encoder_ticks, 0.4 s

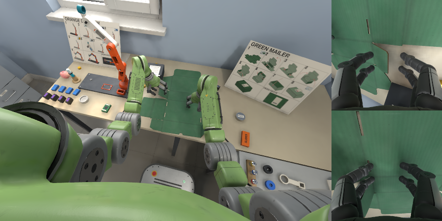R joints -15 2 45 58 140 118 60, 563 -65 20, 17 5 -98, -10 99 3, 59, tips 18 -37 147, 18 37 146, -18 38 146, -18 -38 146. L joints 8 25 9 73 156 128 46, 606 180 32, 13 -35 -93, -4 93 -36, 60, tips 18 38 147, 18 -38 147, -18 -38 147, -18 38 147. Torso joints 628. Base. Camera 93 16 718, 48 12 -87, 24 -97 0
1874,2075,2560,2712,3646,3388,2733,59,18,-37,147,18,37,146,-18,38,146,-18,-38,146,2140,2338,2153,2880,3827,3502,2570,60,18,38,147,18,-38,147,-18,-38,147,-18,38,147,628,0,0,2048

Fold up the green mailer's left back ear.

1863,2074,2539,2709,3640,3357,2760,75,18,-39,147,18,51,149,-18,38,147,-18,-39,147,2114,2342,2150,2878,3833,3486,2602,59,18,38,147,18,-38,147,-18,-38,147,-18,38,147,627,0,0,2048
